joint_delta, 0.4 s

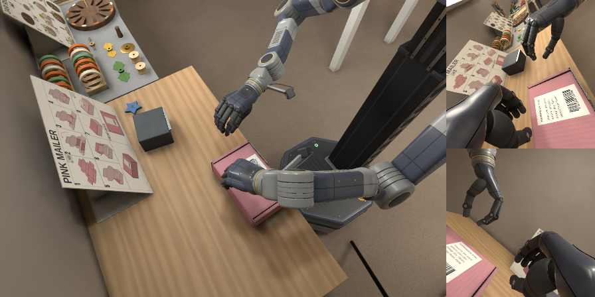R joints -96 -45 66 113 162 23 -120, 518 -143 147, 62 22 -75, 71 24 66, 22, tips 15 29 124, 21 65 125, 4 65 126, -12 66 121, -28 68 109. L joints 3 48 -18 71 47 -89 -48, 573 25 153, 4 -7 -100, -33 94 -8, 25, tips 15 -27 124, 20 -67 125, 4 -66 125, -12 -67 122, -28 -69 110. Torso joints 597. Base. Camera 728 247 832, -21 -44 -87, -87 50 -5

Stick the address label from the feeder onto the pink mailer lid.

R587437499445431270602501t500499500i500500500m500500500r500500500l500500500 L597425546650514439525499t500500500i500500500m500500500r500500500l500500500 B500500500
